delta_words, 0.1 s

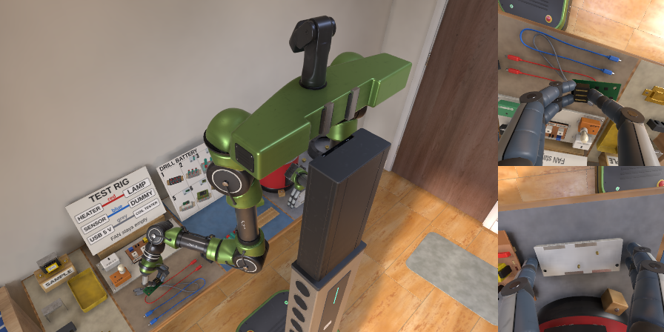R 244 1395 1281, 0 100 0, -75 0 -66, 126, tips 0 -76 145, 12 74 146, -12 74 147. L -380 1259 735, 0 100 0, -62 0 -79, 16, tips 0 17 145, 12 -16 146, -12 -16 146. Base. Camera 1409, -1 67 74, 100 2 0

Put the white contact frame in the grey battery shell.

R down 2 tipaway 0 close 4t500506500i500495500m500495500 L away 1 close 15t500483493i500518492m500517493 B500500500
